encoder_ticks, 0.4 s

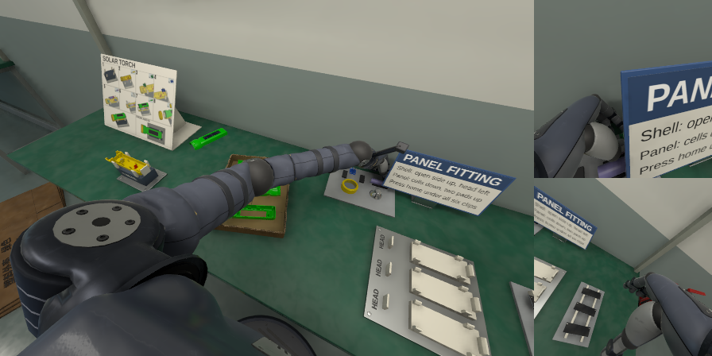R joints 35 109 -17 116 100 -65 21, 426 -442 295, 0 0 -100, 100 0 0, 96, tips 15 -12 123, 21 106 124, 4 106 125, -13 107 122, -28 104 102. L joints 60 11 -61 54 41 -38 67, 753 -5 23, 15 -60 -79, -98 -21 -3, 0, tips 15 -36 124, 16 -59 125, 6 -44 69, -10 -40 61, -21 -40 55. Torso joints 635. Base. Head 37 48. Camera 113 47 545, 53 40 -74, 60 -80 0
2446,3283,1855,3362,3182,1304,2287,96,15,-12,123,21,106,124,4,106,125,-13,107,122,-28,104,102,2732,2172,1351,2664,2512,1618,2811,0,15,-36,124,16,-59,125,6,-44,69,-10,-40,61,-21,-40,55,635,0,0,2048,2468,2595

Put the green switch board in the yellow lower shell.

2446,3283,1856,3363,3182,1304,2287,96,15,-12,123,21,106,124,4,106,125,-13,107,122,-28,104,102,2736,2206,1361,2719,2521,1585,2814,0,15,-44,122,17,-51,123,6,-44,66,-10,-41,58,-21,-40,53,635,0,0,2048,2467,2595
